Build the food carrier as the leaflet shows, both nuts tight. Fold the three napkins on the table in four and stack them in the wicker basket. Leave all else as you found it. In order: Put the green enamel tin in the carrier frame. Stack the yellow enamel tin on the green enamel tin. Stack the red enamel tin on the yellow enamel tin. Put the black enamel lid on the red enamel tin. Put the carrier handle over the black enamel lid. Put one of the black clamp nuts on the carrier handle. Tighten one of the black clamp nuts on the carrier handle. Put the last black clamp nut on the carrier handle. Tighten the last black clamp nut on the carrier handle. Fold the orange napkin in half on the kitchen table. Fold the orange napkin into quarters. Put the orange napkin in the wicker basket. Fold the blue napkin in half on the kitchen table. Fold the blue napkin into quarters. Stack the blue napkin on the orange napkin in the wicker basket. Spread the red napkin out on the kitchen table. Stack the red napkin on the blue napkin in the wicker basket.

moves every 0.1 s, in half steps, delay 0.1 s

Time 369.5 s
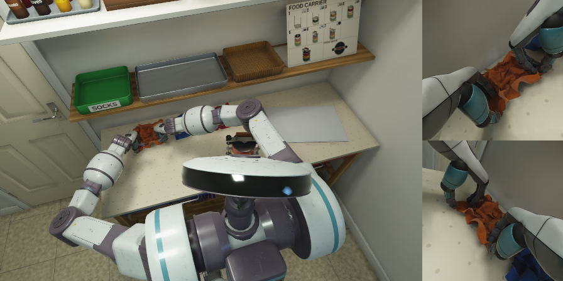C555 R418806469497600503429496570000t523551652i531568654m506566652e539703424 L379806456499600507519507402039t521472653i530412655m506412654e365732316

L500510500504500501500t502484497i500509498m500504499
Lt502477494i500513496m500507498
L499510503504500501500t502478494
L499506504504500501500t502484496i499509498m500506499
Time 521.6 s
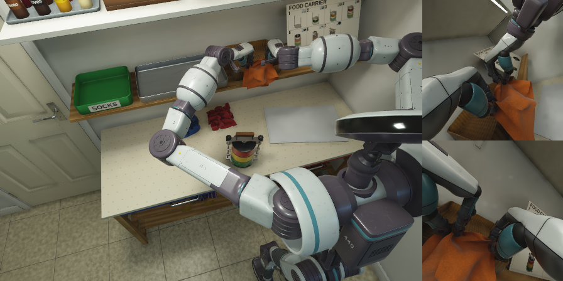C555 R568695513499590543497457590000t522552650i531571654m506568652e685647450 L541695506534588533438547437000t519453654i526435655m506437654e455694377

R488502545e482500504 L488502545
R488504545 L488502543
R488500545 L488502543
R490504544 L488504543
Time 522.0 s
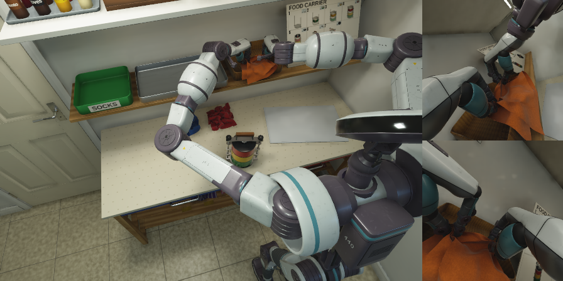C555 R565695522499590543497457590000t522552650i531571654m506568652e681648451 L538696515533588533438547437000t519453654i526435655m506437654e460694383

R490502538 L489504536
R493502528 L492502524
R497500514 L496498512
L499498503
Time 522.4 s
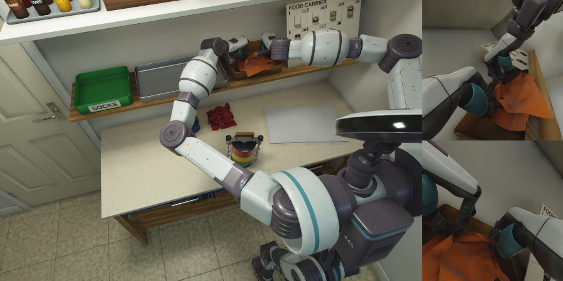C555 R563696529499590543497457590000t522552650i531571654m506568652e678650452 L537697521533588533439547437000t519453654i526435655m506437654e464694388

hold
R502498499
hold
hold
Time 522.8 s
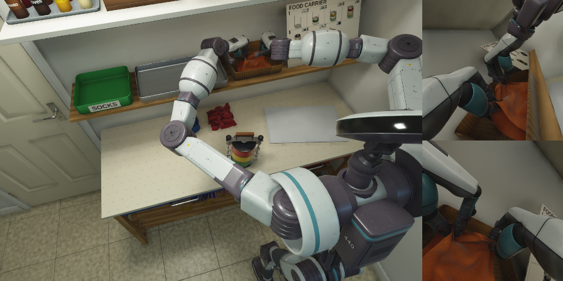C555 R563696529498590544497456590000t522552650i531571654m506568652e677650452 L537696522533588534439547437000t519453654i526435655m506437654e464694388

hold
hold
hold
R499502504 L499502504
R496504512e492496501 L496504512
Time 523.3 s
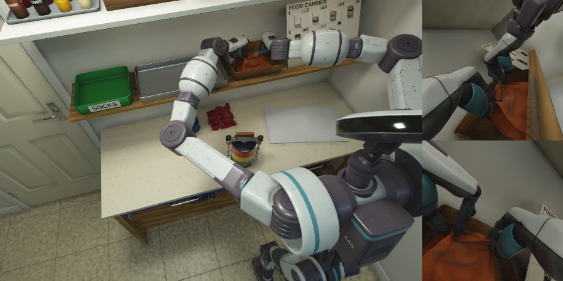C555 R563696529498590544497456590000t522552650i531571654m506568652e678650452 L536697522533588534439547437000t519453654i526435655m506437654e464694388

R495510521 L494510519
R494510525 L492512524
R493516528 L492514526
R493514528 L493514528
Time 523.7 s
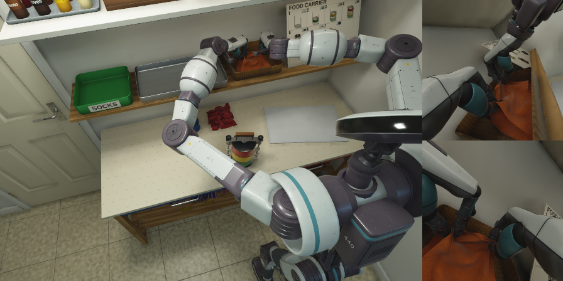C555 R562697533498590544497456590000t522552650i531571654m506568652e675651453 L535698525533588534439547437000t519453654i526435655m506437654e466695390

R494514525 L492514526
R495514523 L494516524
R495518523e486506503 L493518522e513498512
R494518524 L493518522e513498512
